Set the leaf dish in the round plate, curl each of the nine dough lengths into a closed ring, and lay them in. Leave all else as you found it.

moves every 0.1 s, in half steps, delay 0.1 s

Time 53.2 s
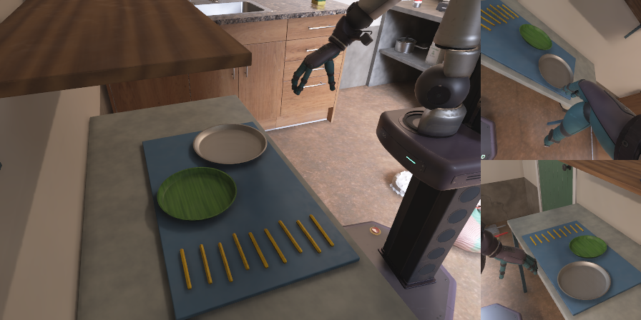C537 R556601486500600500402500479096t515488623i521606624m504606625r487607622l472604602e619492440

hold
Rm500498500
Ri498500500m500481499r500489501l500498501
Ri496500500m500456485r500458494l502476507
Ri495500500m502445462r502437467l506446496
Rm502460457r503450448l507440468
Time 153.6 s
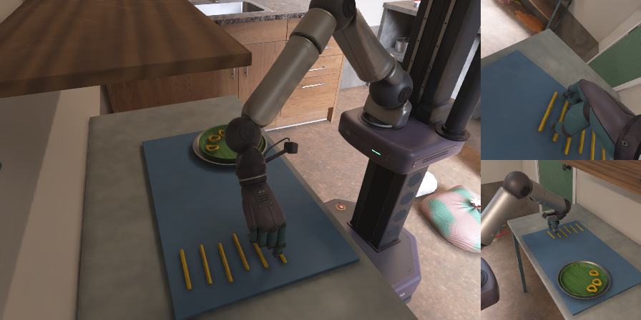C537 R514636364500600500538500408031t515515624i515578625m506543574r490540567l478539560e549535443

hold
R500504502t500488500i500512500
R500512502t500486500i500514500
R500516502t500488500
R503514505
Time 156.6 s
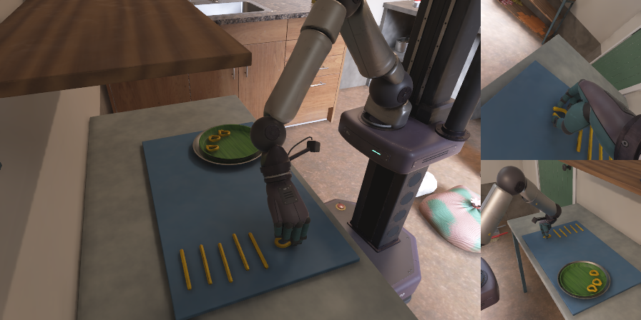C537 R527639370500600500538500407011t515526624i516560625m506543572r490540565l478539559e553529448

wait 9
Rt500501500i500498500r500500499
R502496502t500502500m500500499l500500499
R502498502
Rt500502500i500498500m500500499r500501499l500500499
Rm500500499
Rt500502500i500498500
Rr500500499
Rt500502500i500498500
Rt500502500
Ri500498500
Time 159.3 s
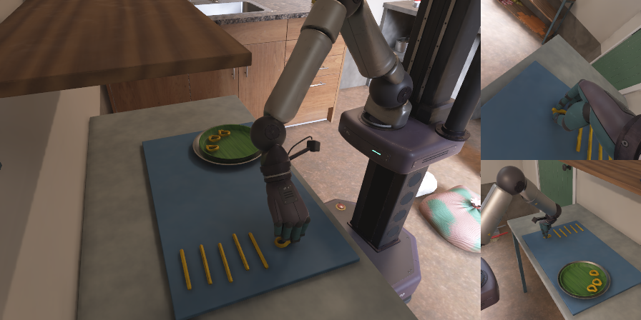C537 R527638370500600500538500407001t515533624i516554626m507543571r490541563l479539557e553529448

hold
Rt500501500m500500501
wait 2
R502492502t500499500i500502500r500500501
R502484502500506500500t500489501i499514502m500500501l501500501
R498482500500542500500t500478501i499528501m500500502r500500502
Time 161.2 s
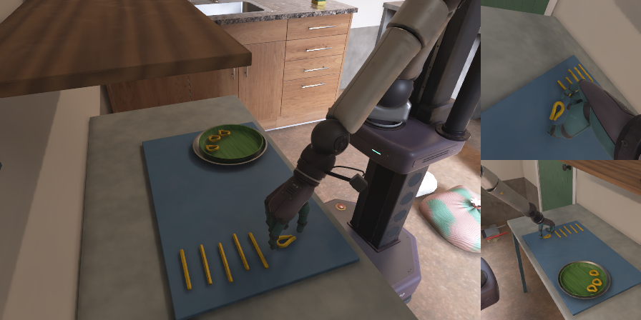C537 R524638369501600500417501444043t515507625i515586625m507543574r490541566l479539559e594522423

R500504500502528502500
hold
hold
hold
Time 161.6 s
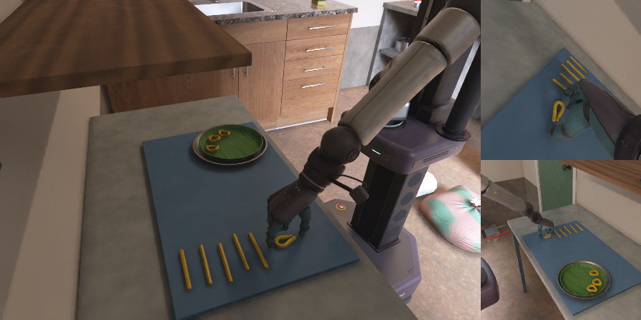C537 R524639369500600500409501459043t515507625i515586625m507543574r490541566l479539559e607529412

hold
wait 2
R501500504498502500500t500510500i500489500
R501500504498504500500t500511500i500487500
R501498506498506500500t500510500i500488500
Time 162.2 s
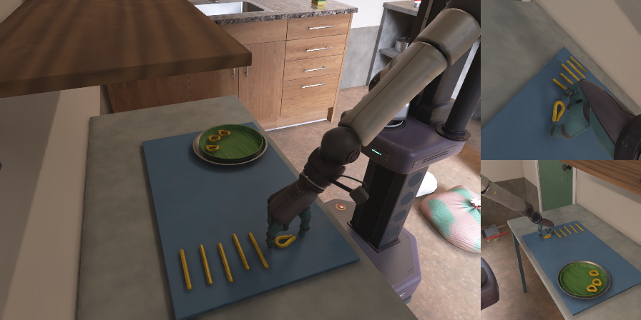C537 R524639369500600501409501459039t515509625i515584625m507543574r490541566l479539559e607529412

R499498506500506500500t500509500i500493500
R499498506t500508500i500495500
Rt500503500i500495500
Ri500499500
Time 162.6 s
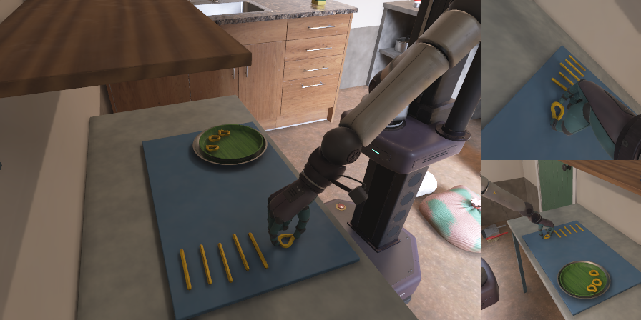C537 R524639369501600500407501462020t515522625i515571625m507543574r490541566l479539559e609530411

Rt500503499i500496499m500500499r500500499l500500499
Rm500500498r500500498l500500498
Rm500500497r500500497
Rl500500498
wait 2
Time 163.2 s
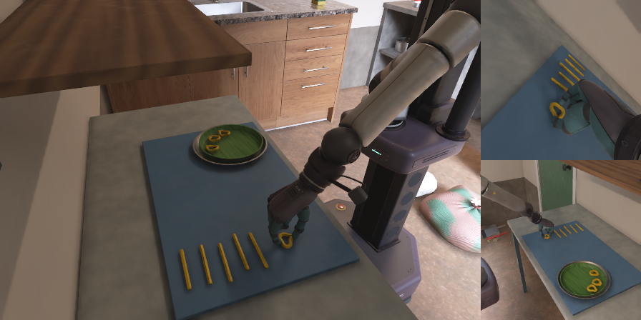C537 R524639369501600500407501462015t515525624i515567625m507543571r490541563l478539557e609530411

Rm500500499
Rt500501500
R502496502t500499500i500501500
R502494502t500493501i500507501m500500502r500500501l501500501
R502488502t500487501i500514501r500500502l501500502
R500482502t500486500i500515500l500500502
R500482502i500510500m499500503r500500502l500500502
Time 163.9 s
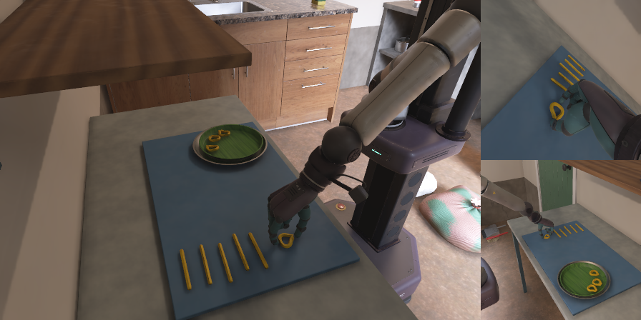C537 R524638369501600500407501462029t515516625i515577626m507543572r490540564l479539558e609530412

hold
hold
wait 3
Rt500497500i500503500
Rt500491501i500510501
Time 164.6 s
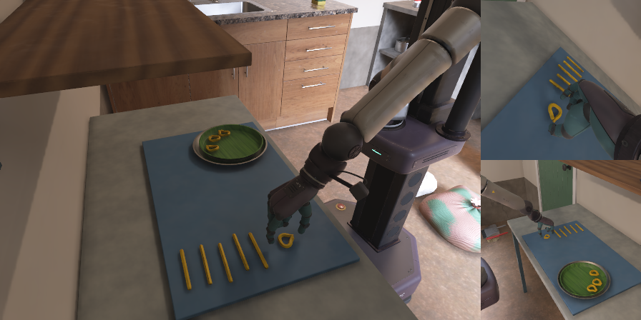C537 R524636369501600500407501462039t515509624i515584626m506543575r490540566l479539560e610529412

Rt500484500i500517499
Rt500483499i500516498
Rt500488498i500510498
hold
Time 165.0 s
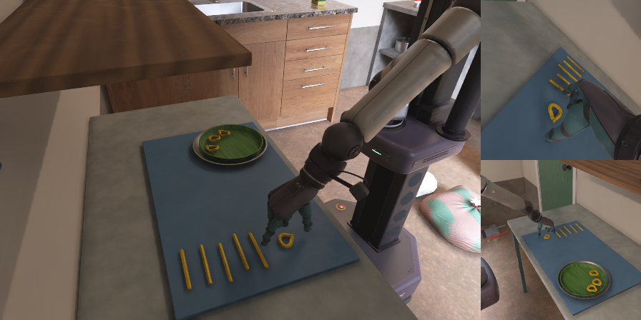C537 R524636369501600500407501462069t515490624i515604624m506543575r490540566l479539560e610529412

hold
hold
R497498504t500510501i500495501
R493498503t500516500i500488501
R489500502500500502500t500514498i500488501
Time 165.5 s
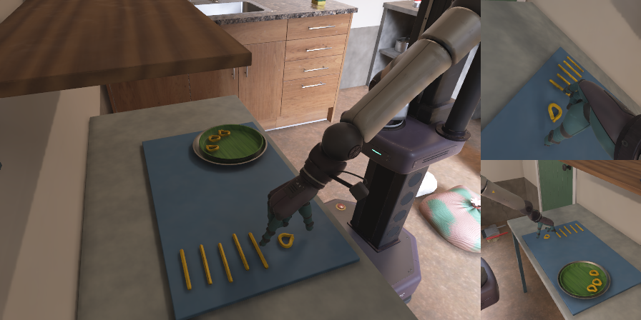C537 R524636370501600500407501462063t515494624i515601625m506543575r490540566l479539560e609529412

R489502502t500511492i500491498
R489506502t501512485i500490489
R491508503t501510486i501488483
R491510503t501511490i501490485
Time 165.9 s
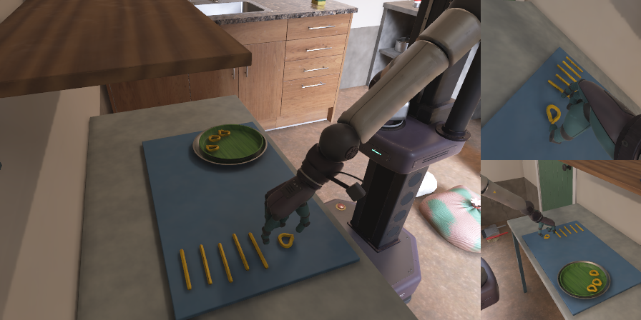C537 R522637369500600500407500462036t516513613i515584619m506543575r490540566l479539560e608529412

R493512503t501516496i501491492
R498514502t501514498i501490498
R500516502i502488500
R500516502t501503500i502489500
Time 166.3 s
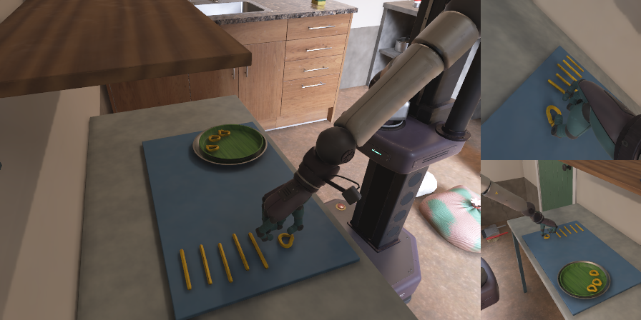C537 R521639369500600500407500462013t517529606i517571608m506543575r490540566l479539560e606530411

R500516502i500495500
R502516502t500497500
R502512502t499497499i500496499m500500498r500500499l500500499
R502508502t500502500i500498500m500501500r499500500l501500500
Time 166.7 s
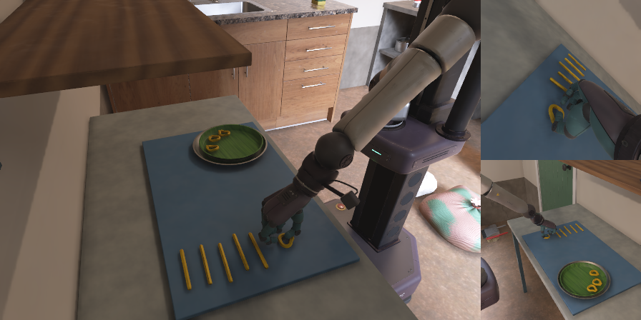C537 R521642369500600500407500462009t518530607i518564608m506543575r490540566l479539560e605531410

Rt500501500i500499500l501500500
Rt500503499i500498499m501500500r500500499l500500499
Rt500502500i500499500m500500501r500500501l500500501
Rt500501500i500498499m500500499r501500500l500499500
Rt500501501i500501501m500500501r500500501l500500501
Rt500504500i500495500
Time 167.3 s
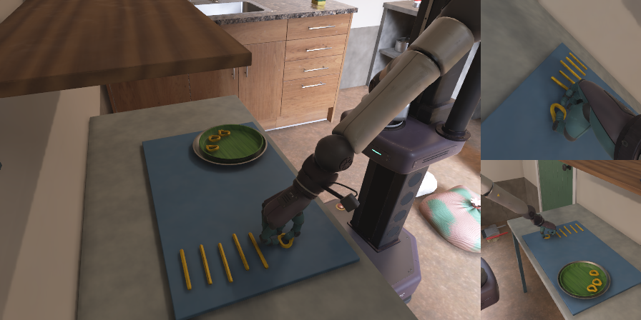C537 R521643369500600500407500462006t517532606i518561607m506543574r490540566l479539560e604532410

Rt500505500m500500501
Ri501495500
Rt500503500i500495500
Ri500495500
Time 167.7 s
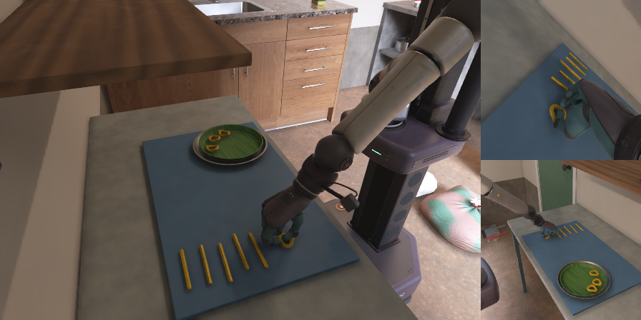C537 R521643369500600500407500462000t517536606i519556608m506543574r490540566l478539560e604532410

Rt500497500i501495499
Ri501495499
Ri501495499
Rt500501500i500499500
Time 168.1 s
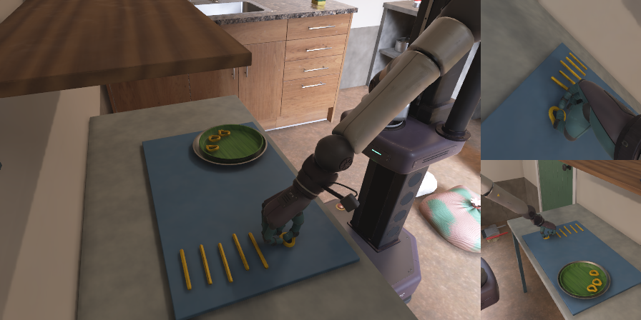C537 R521643369500600500407500462000t517533606i520550608m506543574r490540566l478539560e604532410

Rt501503499i500499499m500500498r500500498l500500498
R501486504500498500500t500504499m500500497r500500497
R499464504500492500500i500498499m500500497r500500497l501500497
R496442513500480500500t500503499m500500497r500501498l501501498
R490426531500468500500r500501498
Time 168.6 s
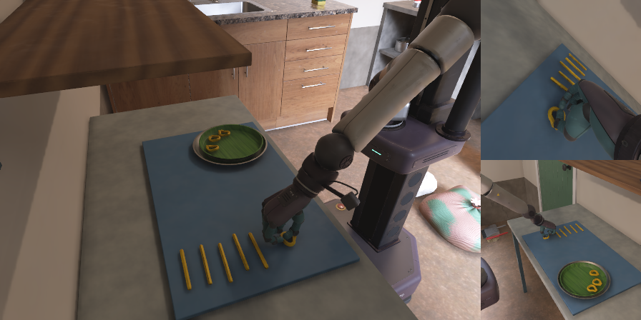C537 R521641369500600500408500461000t517535606i519550608m506543572r490540564l478539558e604530411

R483426552500460500500
R476438567498456500500m500500499l500500499e410430636
R472456576498456500500e409446634
R469472580500458500500e415464625
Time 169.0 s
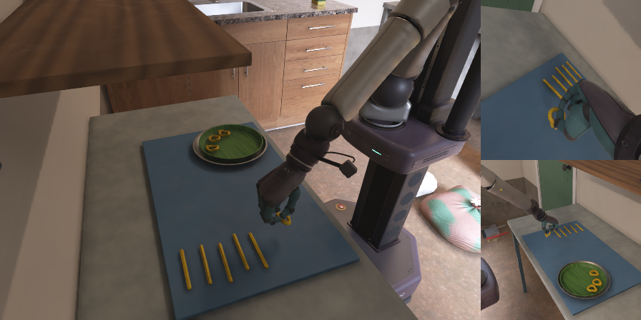C537 R518630376500600501418500443000t517536606i519550608m506544570r490541562l479540556e594518429

R469482580500460500500e427478613
R468488586500458500500e436488598
R465492593500454500500e443496589
R462494601498452502500e447500582
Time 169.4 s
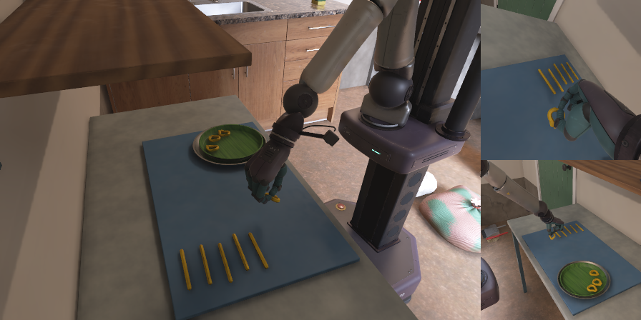C537 R513627389500600501433501426000t517536606i519550608m507544569r490541562l479540556e581514448

R459496604498450502500
R458498606498450500500
R460498607500448500500
R462500607500450500500
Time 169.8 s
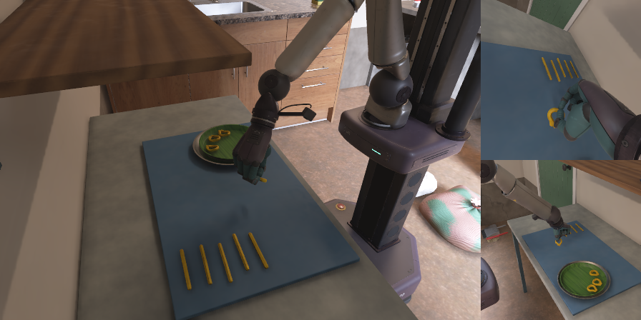C537 R506626407500600500460500409000t517536606i519550608m507544569r490541562l479540556e571514462

R462500607500450500500
R460500607500450500500
R461500605500450500500
R461500605500450500500
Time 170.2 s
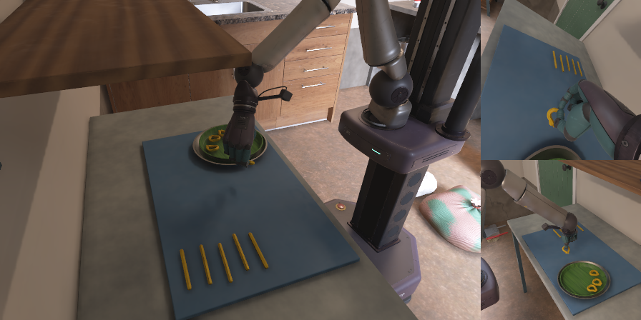C537 R500626423500600500484500401000t517536606i519550608m507544569r490541562l479540556e565517467

R463500605502450500500
R463500605502450500500
R463500605502450498500
R460500609500458498500
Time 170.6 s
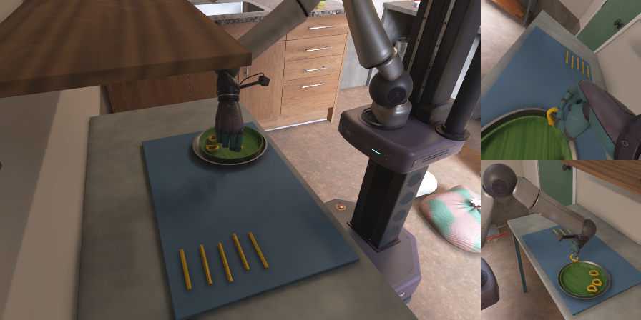C537 R493626440499600500513500401000t517536606i519550608m507544569r490541562l479540556e557522473

R457500616500470498500e451544534
R459500615500482500500
R464502599
R475504573i500498498
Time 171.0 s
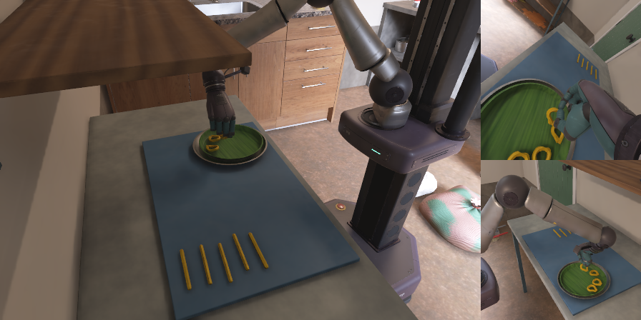C537 R486626459500600500533500406000t517536606i519550608m507544569r490541562l479540556e549529479

R484508546
R492506523
R498504510
hold
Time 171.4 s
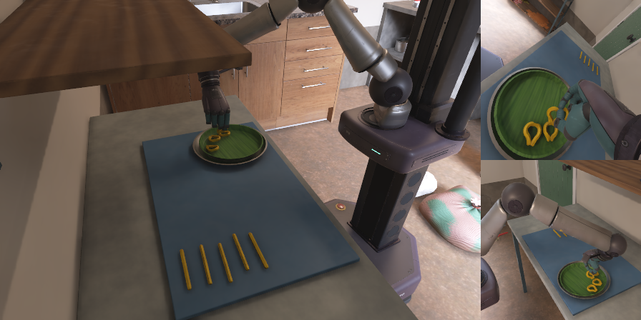C537 R483628469500600500534500406000t517536606i519550607m507544569r490541562l479540556e545533483

hold
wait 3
R503500496
hold
hold
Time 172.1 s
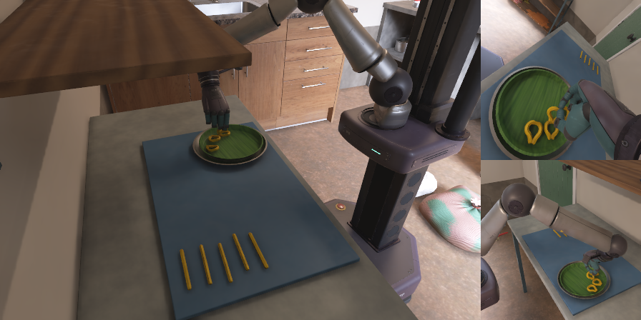C537 R483628469500600500534500406000t517536606i519550607m507544569r490541562l479540556e545533483

hold
hold
R502512500
R503526496
R506536489
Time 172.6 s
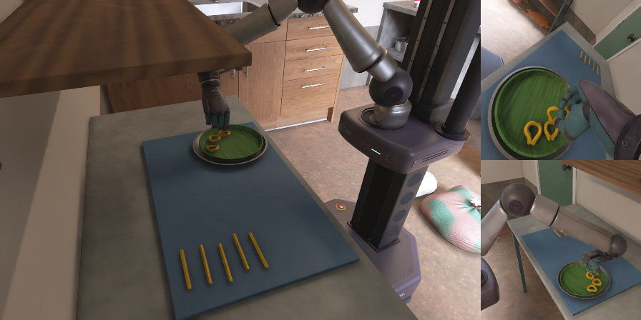C537 R483629468500600500534500406000t517536606i519550607m507544569r490541562l479540556e545534483

R510538479
R511538474
R513538474
R509536481
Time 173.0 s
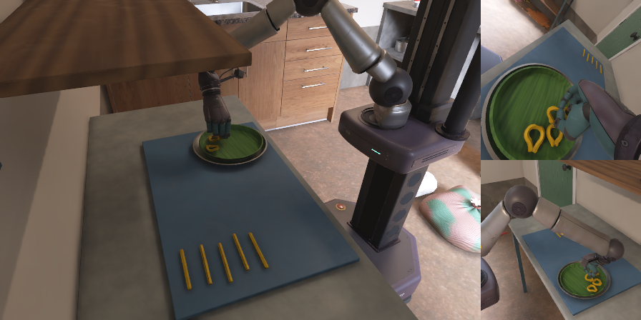C537 R484635466500600500534500406000t517536606i519550607m507544569r490541562l479540556e543535483

R506530489
R503520494
hold
hold
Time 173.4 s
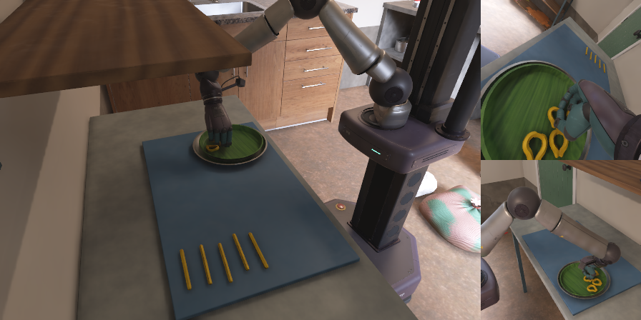C537 R484640463500600500534500406000t517536606i519550607m507544569r490541562l479540556e542537482

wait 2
R502498500i500499499
R502496500t500499500i499504500m500500502r500500502l500500502
Rt500497500i499509500m500499503l500499503
R502492500t500497501i499510501m500499504r500500502
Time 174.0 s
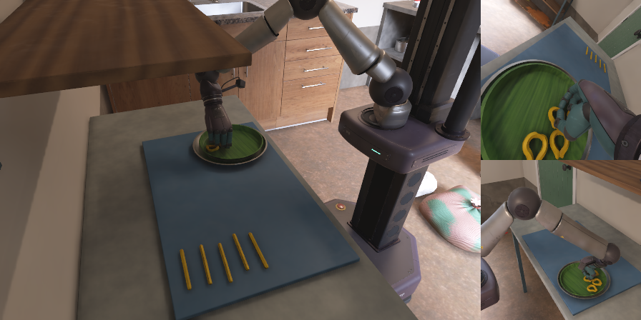C537 R484640463500600500534500406000t517535606i519554607m507543571r490541563l478540557e542537482

R502478500m500500502r500500502l500500502
R502458500m500501502
R502438500t500499500
R502430500r500499501
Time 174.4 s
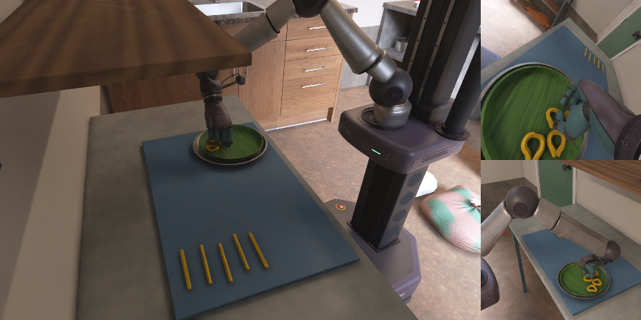C537 R484637463500600500534500406004t517533607i518561608m507543574r490541565l478539559e543535482

R502448500
R502470500
hold
hold
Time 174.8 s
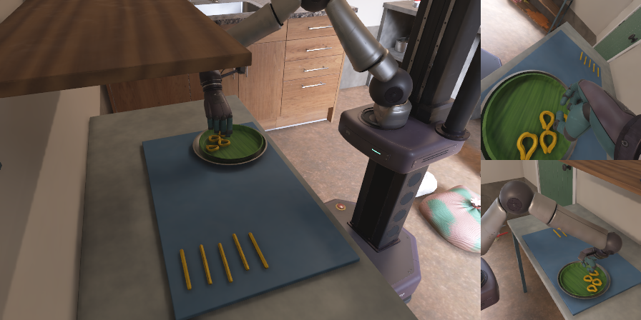C537 R485629463500600500534500406005t517533606i518561608m507544574r490540566l478540559e546532482

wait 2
Rt501497505i499505506
Rt501485514i497518515
Rt501472518i497534516
Rt500463511i499534508
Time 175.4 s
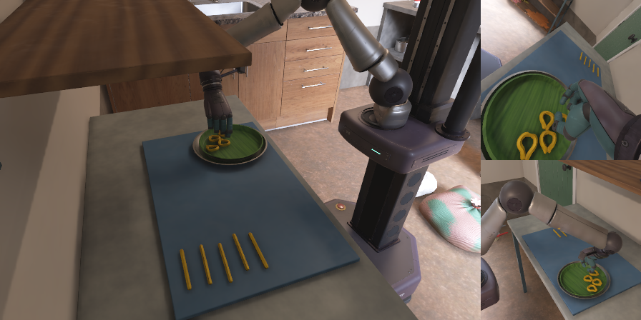C537 R485629463500600500534500406013t518528613i517568617m507544574r490540566l478540559e547532482

Rt498471503i500524500
Rt497483498i500511498
hold
hold
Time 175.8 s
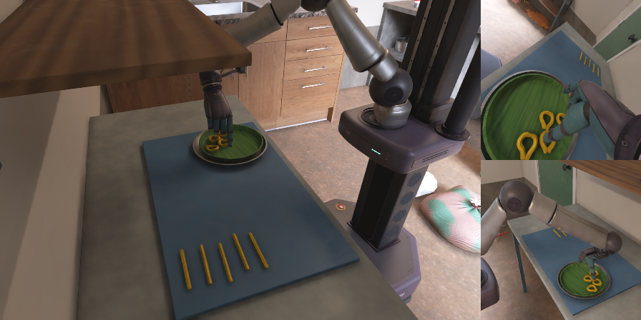C537 R485629463500600500534500406069t516490624i515605624m507544574r490540566l478540559e546532482

R507500471t499509501i500495502e502496480
R513500439t500516501i500489501
R520498400t500515501i500489501
R523498382t500512500i500488500
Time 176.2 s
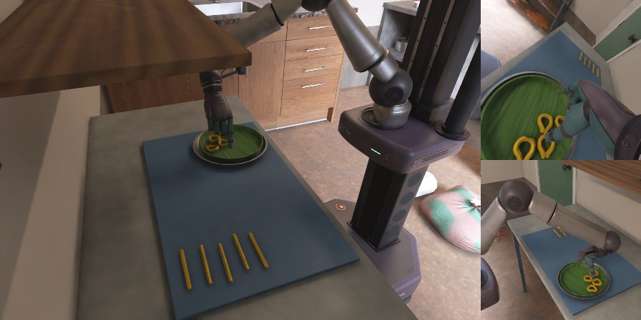C537 R485629457500600500534500406055t515500624i515596626m507544574r490540566l478540559e547530478

R528498369t500513500i500488500
R528498365t500506500i500488500
R528498365t500505500i500495500
R528498365t500503500i500495500
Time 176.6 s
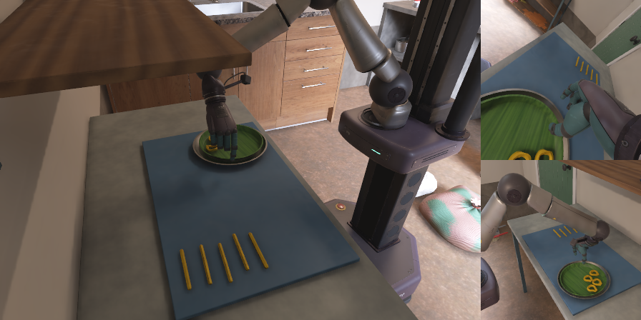C537 R489629439500600500534500406037t515512625i515583625m507544574r490540566l478540559e549529472

R528498365m500500499
R528498365m499500500e504504442
R528498365t500502500i500496500e503506440
R526498367t500499500i500499500
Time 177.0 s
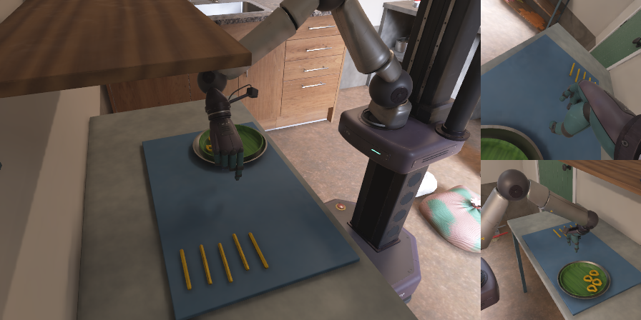C537 R493629416500600500534500406032t515515625i515579625m506544574r490540566l478540559e550528464

R526498367t499500500
R528500367i500501500
R528504365500498500500
R528506367
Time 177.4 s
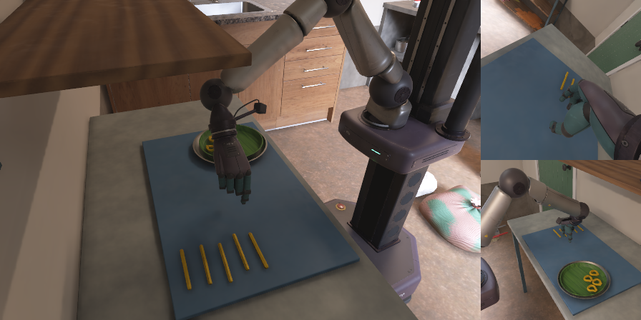C537 R498629391500600500534500406031t515515625i515578625m506544574r490540566l478540559e550531451

R526512367t501500500
R525516374
R520524398
R517530428e494532452
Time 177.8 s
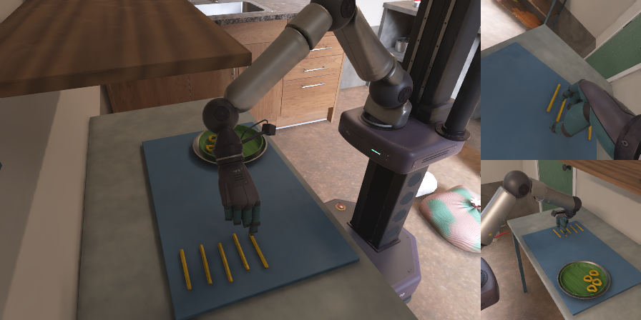C537 R502631371500600501535501406031t515515625i515578625m506544574r490540566l478540559e549535443

R509528461e495524469
R505522483
hold
hold
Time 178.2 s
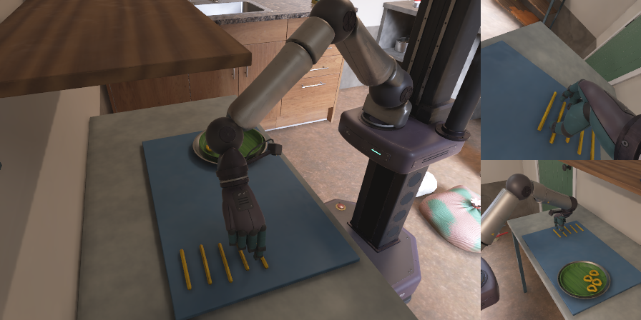C537 R504635361500600501535501406031t515515625i515578625m506544574r490540566l478540559e548540436

R502500502
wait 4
R499498504
hold
hold
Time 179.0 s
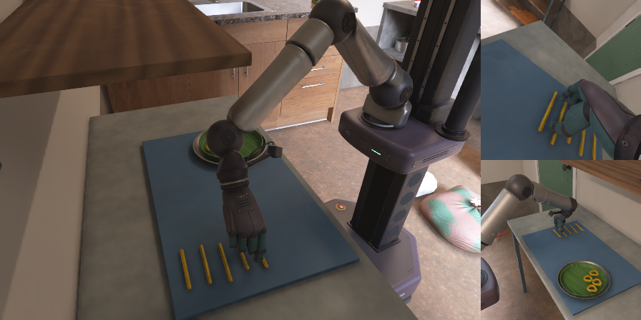C537 R504636361500600501535501406031t515515625i515578625m506544574r490540566l478540559e548540436

R499504504t500489500i500512500
R499510504498502500500t500486500i500515500
R501514504m501500500
R505512505
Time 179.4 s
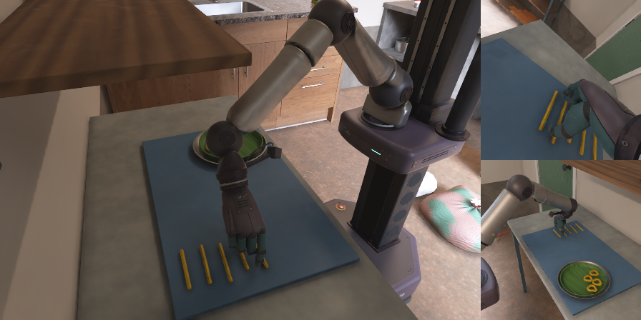C537 R504637362500600500535500406048t515504625i515590626m506544574r490540566l478540559e547540436

R513508506
R521504510
R526500511
R530498514
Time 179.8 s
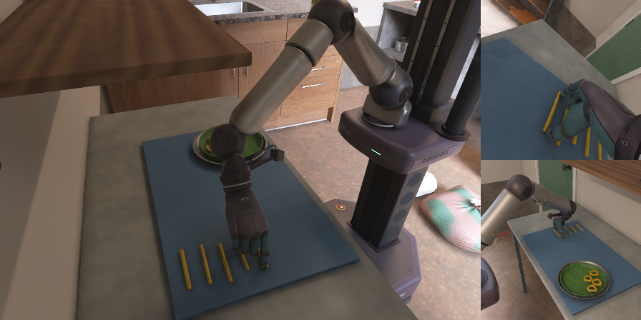C537 R506639362500600500534500406053t515501625i515593625m507544574r490540566l478540559e547540437

R528498513
R523498510
R515498507
hold
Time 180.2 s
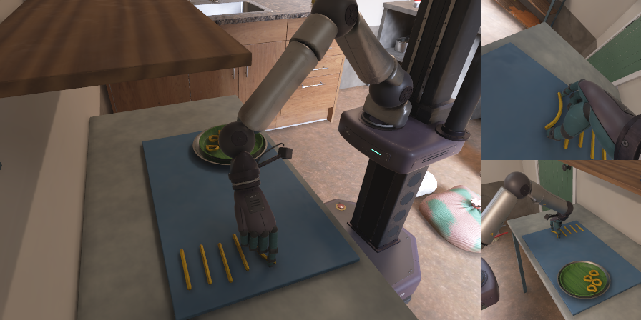C537 R510639364500600500534500406053t515501625i515593625m507544574r490540566l478540559e549537439

R504498503
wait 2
R511498506t500511500i500488500
R521498508
R526498511t500511500i500489500
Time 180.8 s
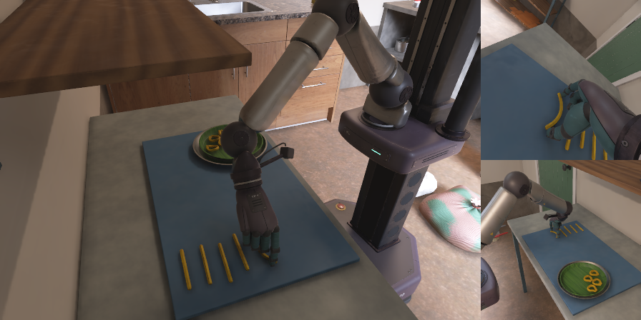C537 R511639364500600500534500406049t515503625i515590626m507544574r490540566l478540559e550536439

R526498511t500510500i500488500
R523498510t500510500i500488500
R519498509t500509500i500488500
R513496506t500509500i500488500
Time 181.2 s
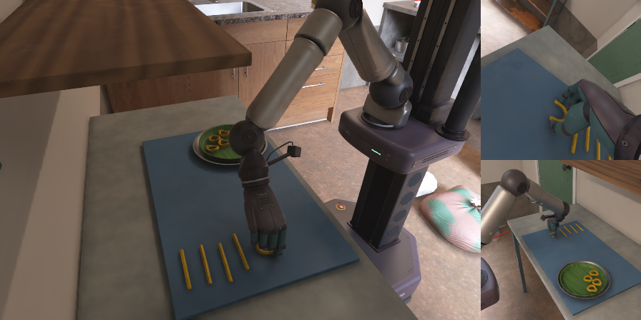C537 R515639366500600500534500406024t515519625i515571626m507544574r490540566l478540559e552533441

Rt500510500i500494500
R506498503i500496500
Rt500501499i500496499m500500499
Rt500500499i501495499r500500499l501500499
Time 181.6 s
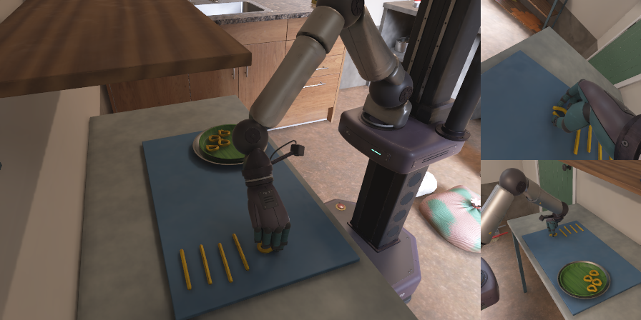C537 R517639366500600500534500406011t515528625i515563626m507544574r490540566l478540559e552533441

hold
Ri500498500m500500499
Rr500500499
hold
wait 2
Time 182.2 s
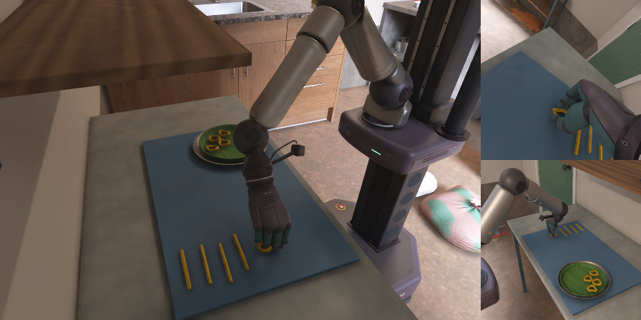C537 R517639366500600500534500406008t515528624i516558625m507544573r490540564l479540558e552533441

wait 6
R502490502t500498500i500502500
R502484502500506500500t500491501i499512501m500500501r500500501
R498480500500542502500t500483501i499523501l500500501
R494484497500584500500t500482500i499524500m499500502r500500501
R489490496500618500500i500516499e580448484
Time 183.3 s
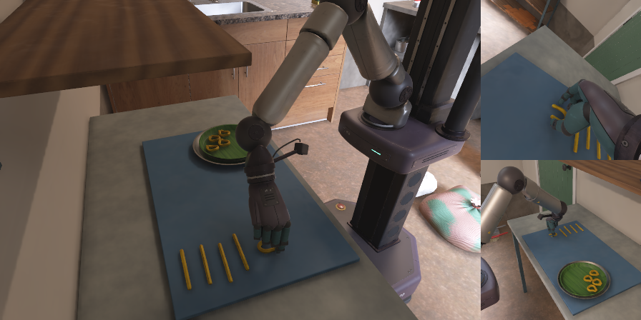C537 R517637366500600500523500403028t515516625i515575626m507544573r490540565l479540559e554531442

R486496499500632500500
R488498500500622502500
R492500501500606502500
R494500501500592502500e619500404
